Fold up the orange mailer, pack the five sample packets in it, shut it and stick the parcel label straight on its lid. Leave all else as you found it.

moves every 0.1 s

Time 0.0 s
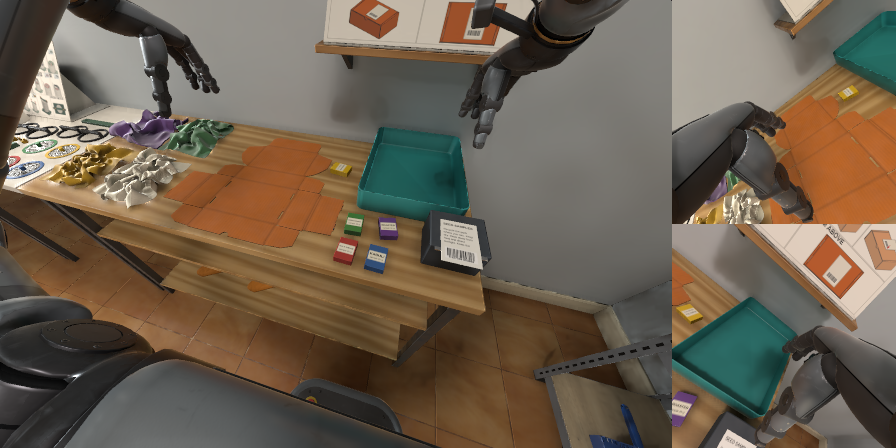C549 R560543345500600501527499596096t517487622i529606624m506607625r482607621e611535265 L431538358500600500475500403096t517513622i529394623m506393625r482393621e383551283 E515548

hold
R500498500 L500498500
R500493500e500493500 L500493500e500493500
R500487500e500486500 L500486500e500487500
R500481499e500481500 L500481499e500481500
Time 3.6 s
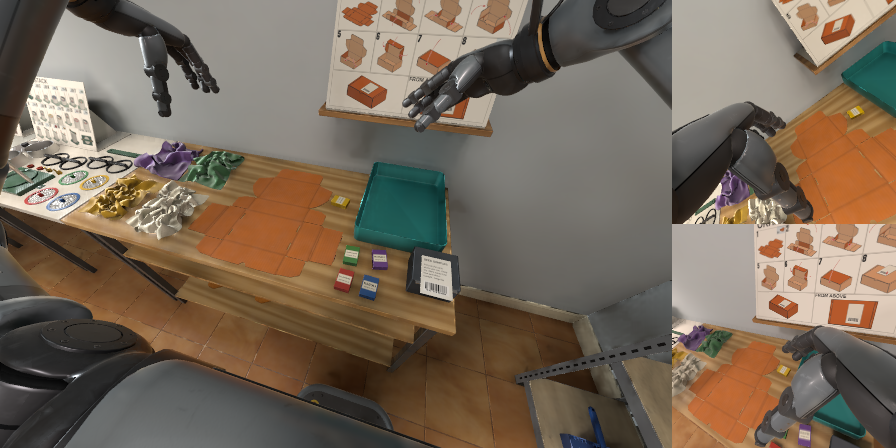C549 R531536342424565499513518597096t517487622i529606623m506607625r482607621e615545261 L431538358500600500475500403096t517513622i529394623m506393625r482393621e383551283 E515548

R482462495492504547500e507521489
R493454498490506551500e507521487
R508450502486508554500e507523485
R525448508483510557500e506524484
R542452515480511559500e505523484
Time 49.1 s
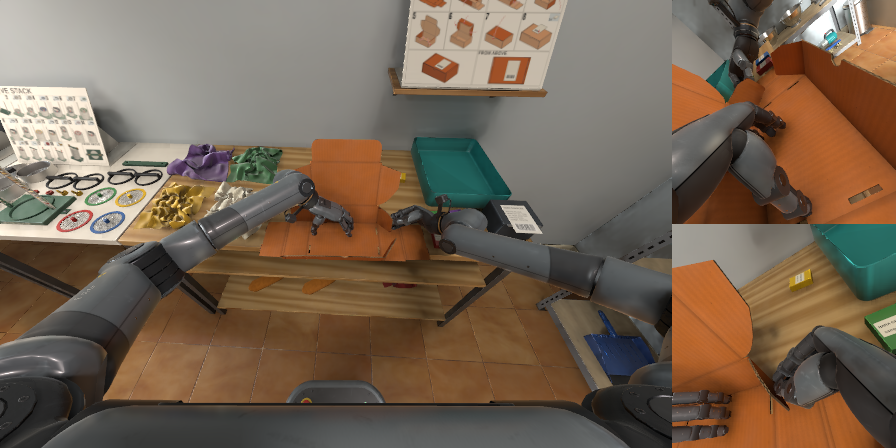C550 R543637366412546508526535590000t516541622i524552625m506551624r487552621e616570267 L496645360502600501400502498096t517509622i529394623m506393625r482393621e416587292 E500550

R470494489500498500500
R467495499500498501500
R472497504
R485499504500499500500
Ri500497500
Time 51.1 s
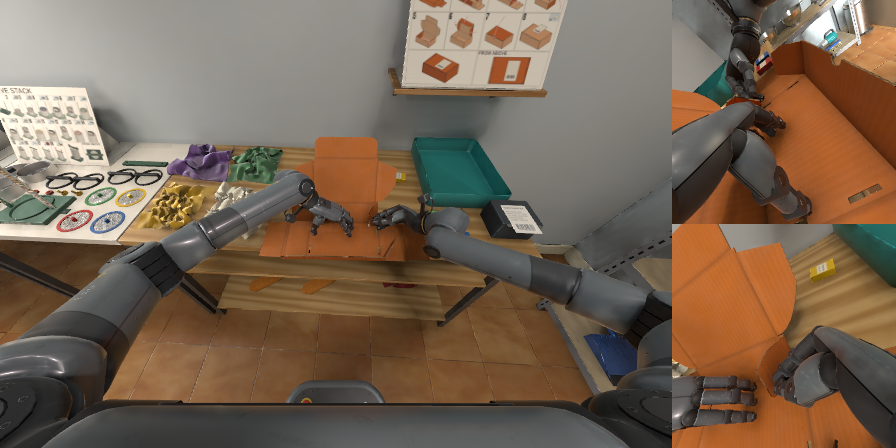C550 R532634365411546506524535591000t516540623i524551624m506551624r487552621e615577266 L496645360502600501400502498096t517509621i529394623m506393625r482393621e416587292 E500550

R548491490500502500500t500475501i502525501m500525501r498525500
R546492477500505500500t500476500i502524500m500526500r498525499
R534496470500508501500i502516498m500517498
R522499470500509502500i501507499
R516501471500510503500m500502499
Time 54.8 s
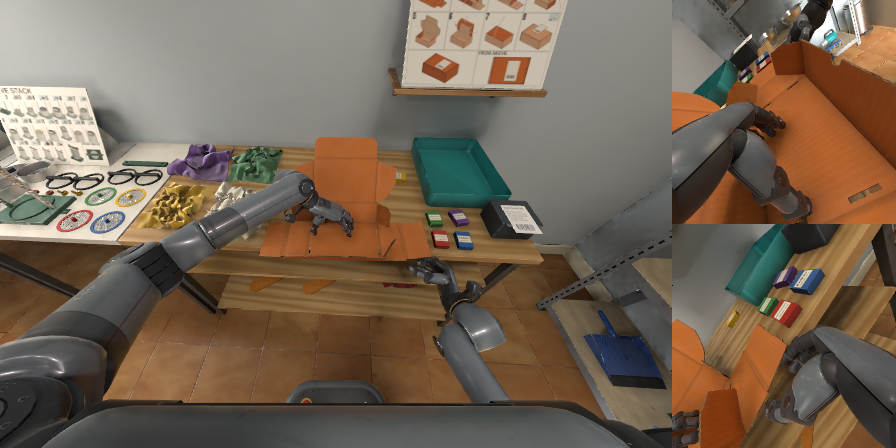C550 R560646330428523565569538562052t516513623i527581625m506581624r484582621e580609196 L496645359502600501400502498096t518509621i529394623m506393625r482393621e416587292 E500550

R495466511502494499500
R490467513504491494500
R486468512506488487500 Lm500505501
R481470511508484480500
R477473511510482475500
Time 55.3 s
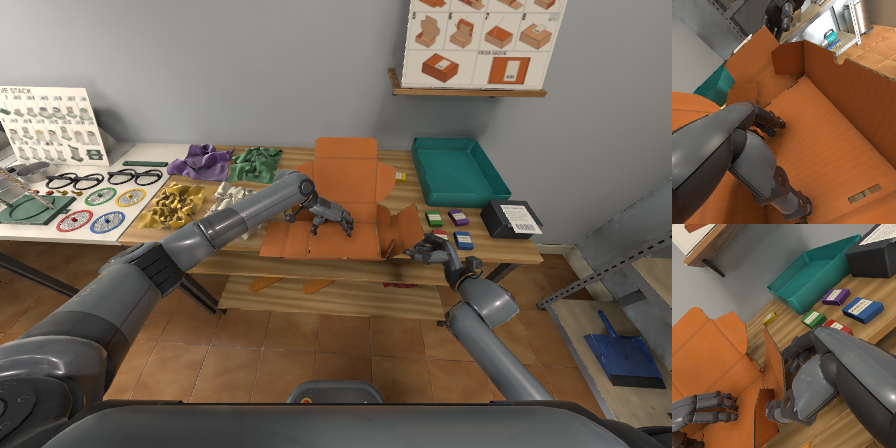C550 R552626336422536551558515580052t516513623i527581625m506581624r484582621e596604204 L495645360502600501400502498096t518509621i529394623m506393624r482393621e416587292 E500550

R474482511512480473500
R475493510513478473500
R478505510514474473500i500500499
R482515511514472474500
R484520511513472476500
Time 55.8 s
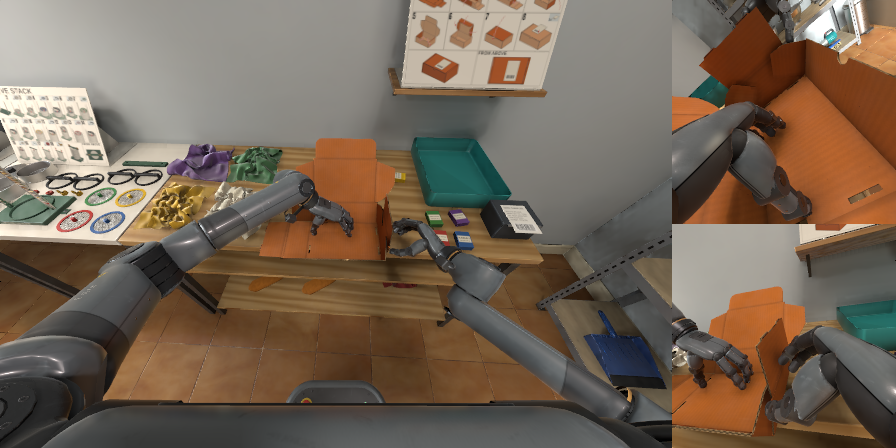C550 R540628341429564529512471595052t516513623i527581624m506581624r484582621e612594225 L495645360502600501400502498096t518509621i529394623m506393624r482393621e416587292 E500550

R484521511512473479500
R486521512511472480500
R490519513510473482500
R495513509506483489500i500500501
R498507503501494496500 Lm500504502
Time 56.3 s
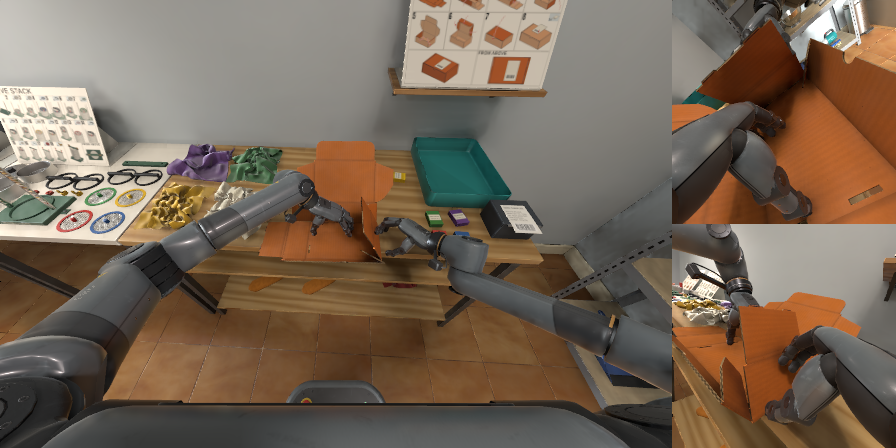C550 R535636345441580515464458583052t516513623i527581624m506581624r484582621e619581249 L495645359502600501400502498096t518509621i529394623m506393624r482393621e416587292 E500550

hold
R497502500i500500501
hold
Lt500499501
hold
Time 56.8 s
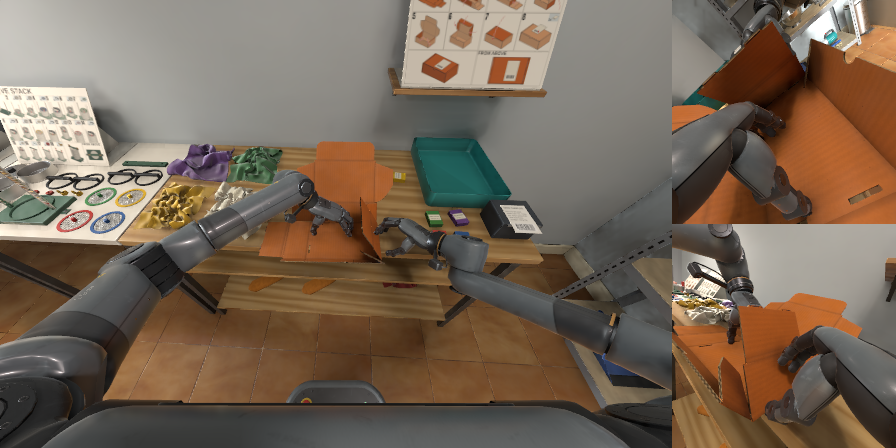C550 R535636345442580515464458583052t516513623i527581625m506581624r484582621e619580250 L495645360502600501400502498096t518509622i529394623m506394625r482393621e416587292 E500550

hold
Lm500503501
hold
R498500499498503502500
R504493494493515510500
R511485488488527518500
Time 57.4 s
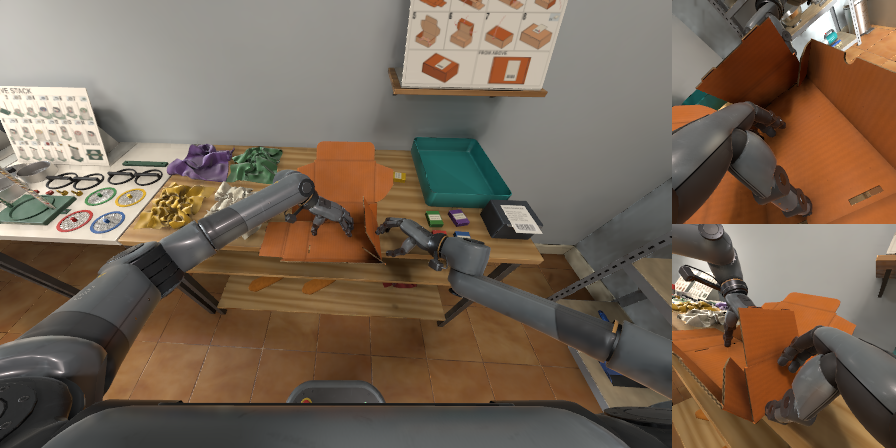C550 R536634344438577517474460588051t516513623i527580625m506581624r484582621e619583244 L496645359502600501400502498096t518509622i529394623m506394625r482393621e416587292 E500550

R519480487486531523500 Lm500502501
R525480489485530525500e484523444
R527482491484529527500i500501499e482518450
R526484492484528527500e479516455
R526483492485526526500e479513460
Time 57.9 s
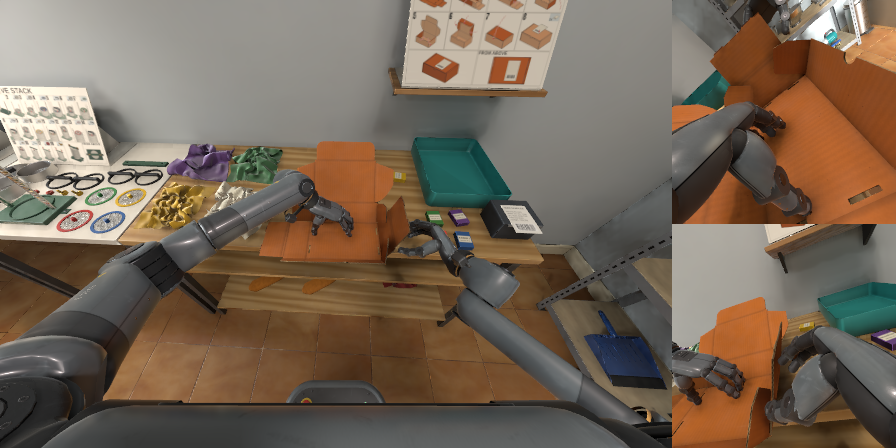C550 R548623338423551537538490592052t516513623i527581624m506581624r484582621e611594216 L496645359502600501400502498096t517508622i529394623m506393625r482393621e416587292 E500550

R527479492487523524500e484506467 L497507499
R528472494491517518500e498492478 L496500499
R526465497495510511500i500499500e510479488 L494489499
R517460499497505506500 L491470500t500503500m500503500
R508460499 L490459500t500505500m500499499
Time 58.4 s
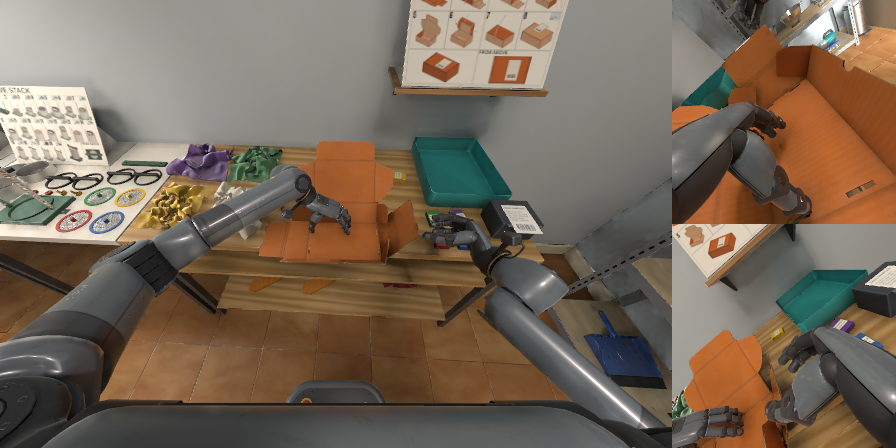C550 R561606335422535551559517579052t516513623i527581624m506581624r484582621e611588206 L493639359500600500400500498096t517509622i529394623m506396626r482393621e413585292 E500550

R502475499500500500500 L493474499m500498499
L497492500m500497499
L500500501
Lm500499500
R501500499
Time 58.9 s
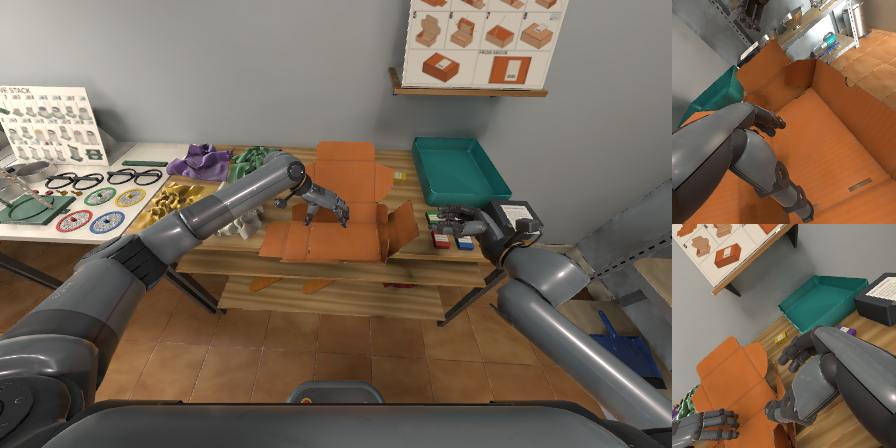C550 R561600335421535551559517579052t516513623i527581624m506581624r484582621e614584206 L491632359500600500400500498096t517513622i529394623m506393624r482393621e411582292 E500550

Rt501499500i500501500 Lt499497501i500502501m500501500r500501500
R498500502503491495500t501494500i501506500m500506500r499506500 L497498499t499495501i499509501m500505500r500505500
R494500507507477486500t500488500i501512500m500512500r499511500 L493494498m500505500
R493500509510469481500t500484500i501514500m500516500r499514500 L490491497t500494501i500504500m500506500r500505500
R492500509510468480500t500485500i501516500m500517500r499516500 L489491497t500493500i500505500m500505500r500505500
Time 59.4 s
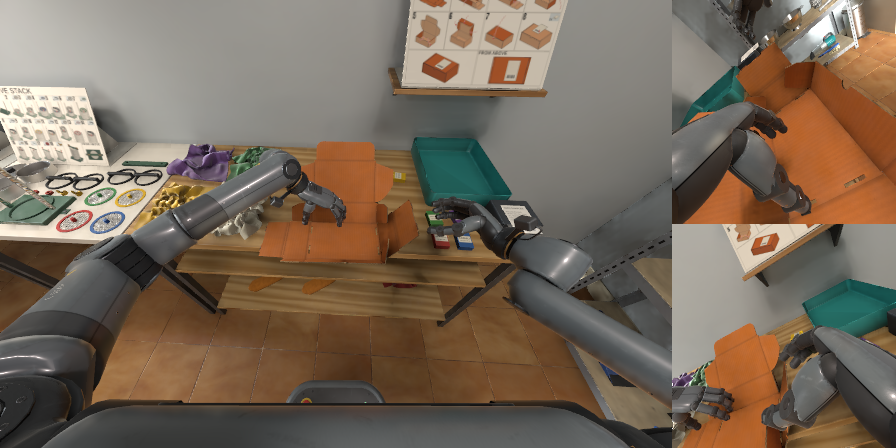C550 R559600337417546531535500594074t517502624i528592625m506592624r483592621e624565217 L489630358500600500400500498090t517507623i528403625m506398624r482398621e408582291 E500550

R491499508510469481500t500485498i501512500m500515500r499514500 L489491497t500494500i499506500m500505500r500505500
R493498507508475484500r499510500 L491492497t500495500m500506500r500505500
R497498506506482488500i500504499e497466531 L493495497t500494500i500505500m500505500r500505500
R498498504505485491500e497487522 L495496498t500494500i499505500m500505500r500505500
R497498503504486492500e499499516 L496495498t500494500i499505500m500505500r500505500
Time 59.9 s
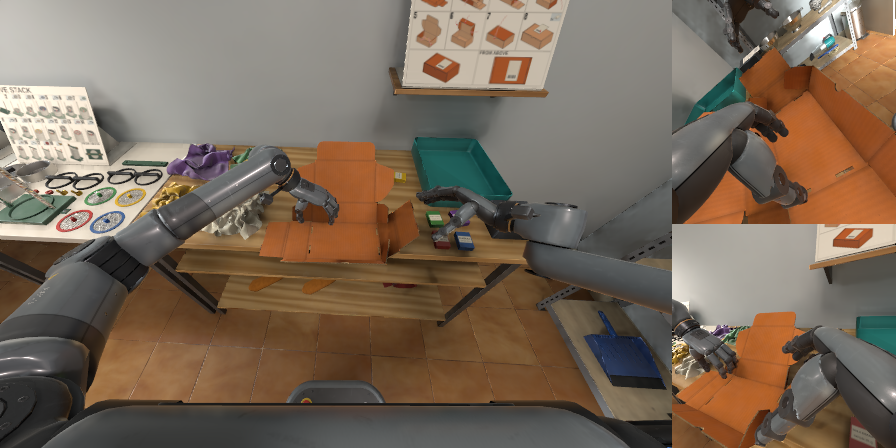C550 R555600339425566503489483598096t517487622i529606624m506607624r482607621e626540239 L484626357500600500400500498072t517497624i527411625m506406624r483406621e405580289 E500550

R496499503504486491500 L496495498t500495500i500505500m500505500r500505500
R493499504506482489500 L494495498t500495500i500505500m500505500r500505500
R489498506508475485500 L491493497t500495500i500505500m500505500r500505500
R487499507509470482500 L490491497t500496500i500505500m500505500r500505500
R486499507510466479500 L489491496t500496500i500505500m500505500r500505500
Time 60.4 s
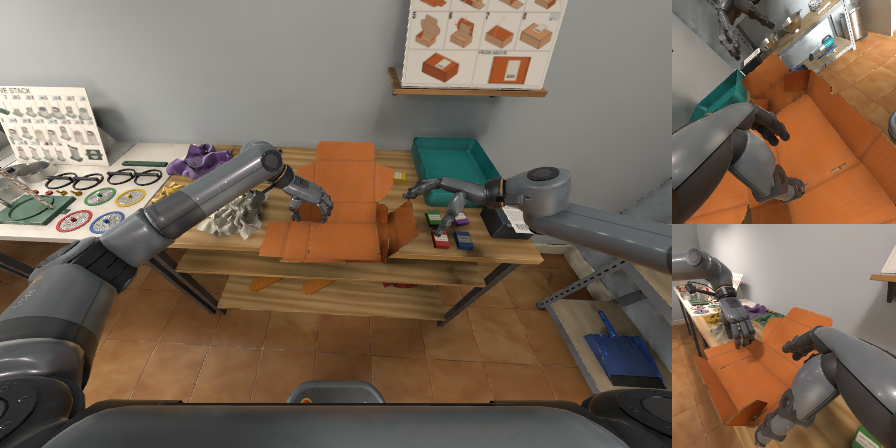C550 R552600341446583486447479582096t517487622i529606623m506607624r482607621e625546251 L480622355500600500400500497057t517490624i527419625m506414624r484414621e401579288 E500550

R483499507511466479500 L488491493498496498500t500496500i500505500m500505500r500505500
R476501509509476483500 L485494484491482491500t500496500i500505500m500505500r500505500
R469502509507487489500 L483497475484468484500t500496500i500505500m500505500r500505500e466505460
R466502508507492492500 L482500470481462482500t500496500i500505500m500505500r500505500
R466502509507493493500 L483500468480461481500t500496500i500505500m500505500r500505500
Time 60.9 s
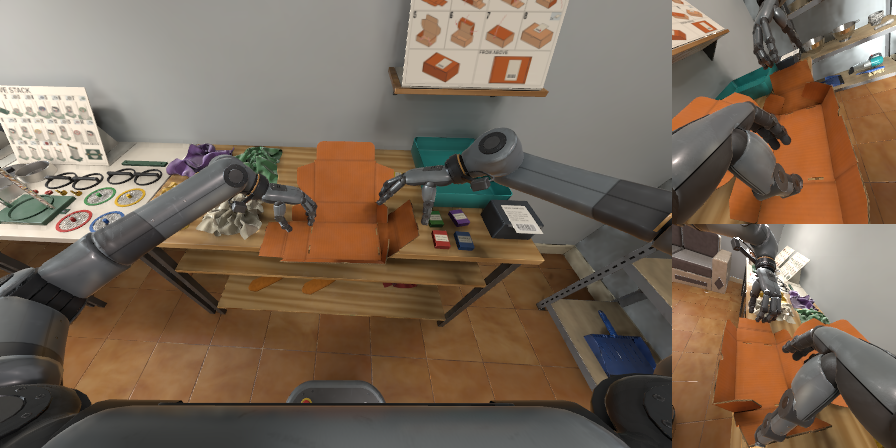C550 R541602345477596483416489553096t517487622i529606623m506607624r482607621e618551270 L474619346519597487408513464045t517484624i526426625m506421624r485421621e387580271 E500550

R468503510507493493500 L484501468480462481500t500496500i500505500m500505500r500505500
R468504510507493493500 L484502469480462481500t500496500i500505500m500505500r500505500
R468504509507494492500 L484504468480461481500t500496500i500505500m500505500r500505500
R468504509507494492500 L485504467481461481500t500496500i500505500m500505500r500505500e486488437
R469504508506493493500 L487504466481463482500t500496500i500505500m500505500r500505500e499508432
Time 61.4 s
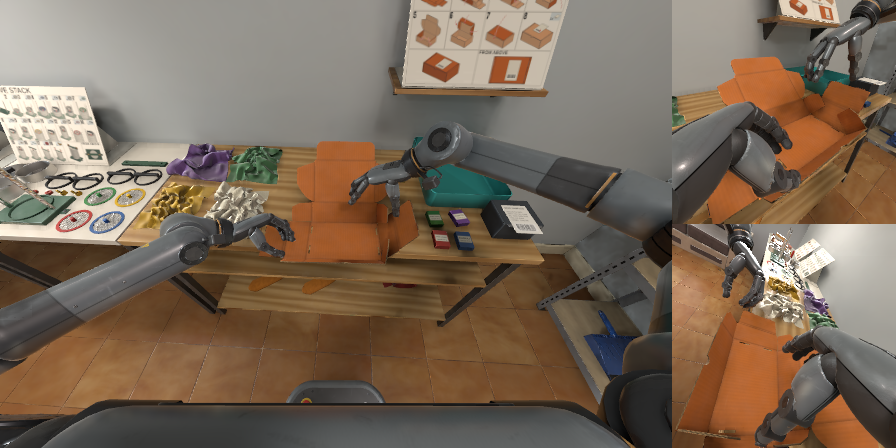C550 R522605352494600495408496539096t517487622i529606623m506607624r482607621e608551285 L466619327567573487471510405030t517478624i525434625m506430624r485429621e374574238 E500550

R472508508506494494500 L490505467481465482500t500496500i500505500m500505500r500505500e517533424
R483524505504496496500 L493516475482468484500t500496500i500505500m500505500r500505500
R494542501 L496529482483472487500t500496500i500505500m500505500r500505500
R501553500 L500535486483475488500t500495500i500505500m500505500r500505500
R502553501 L502536487484476489500t500495500i499505500m500505500r500505500
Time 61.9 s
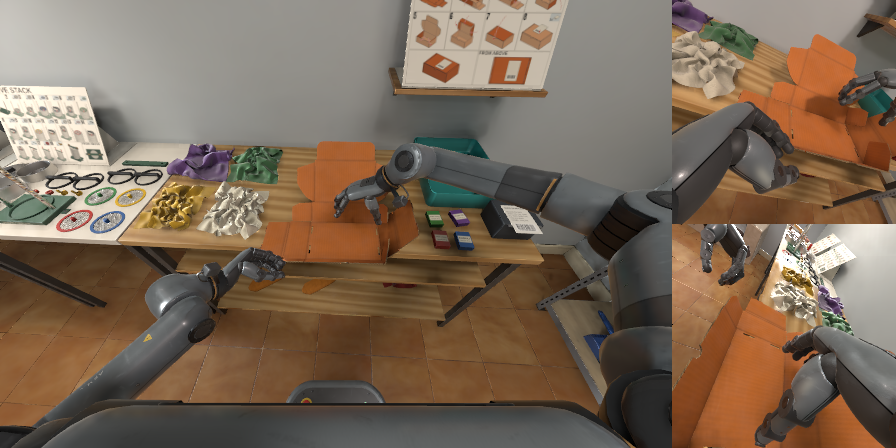C550 R514621355501600500406501533096t517487622i529606623m506607624r482607621e601558291 L463628316586550511526477406016t517472624i525442625m506437624r486437621e392595204 E500550

R501550500 L502534493489484493500t500495500i499506500m500505500r500505500
R499543499 L500531500495493497500t500495500i499506500m500505500r500505500
R499526500 L499520502t500495500m500505500r500505500
R500509500 Lt500495500m500505500r500505500
Lt500495500m500505500r500505500
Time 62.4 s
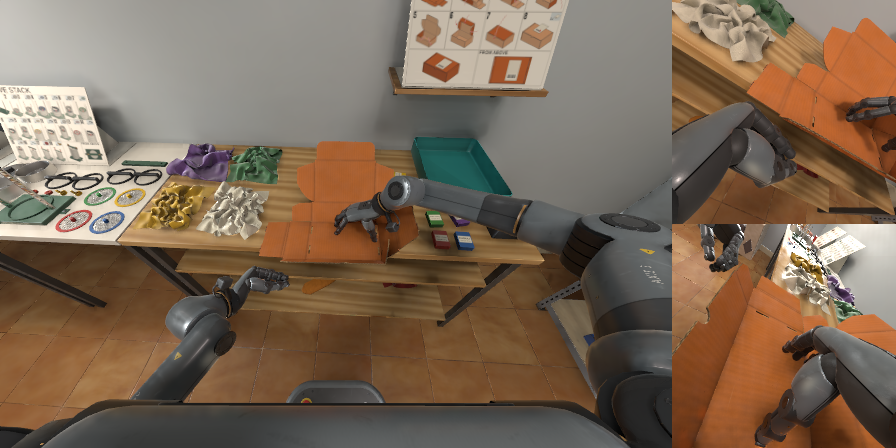C550 R514639354500600500406500533096t517487622i529606623m506607624r482607621e598567291 L463641314587545520537465414001t517465624i524449625m506445625r487445621e403603197 E500550

Lt500495500m500504500
L501500500t500495500
Lt500496499i500502499r500501500
Lt501487495i499508497m500504498
R499499499 Lt502484494i499510496m500504498
